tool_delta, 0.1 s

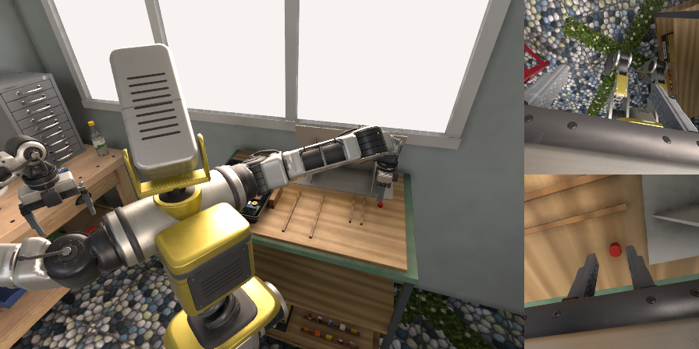R 414 694 862, -1 100 0, 36 1 93, 38. L -540 490 556, 0 100 0, 80 0 61, 110. Base. Camera 768, -3 56 83, 100 5 0

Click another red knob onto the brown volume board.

R491501500500499499500 L500500500500500500500 B500500500
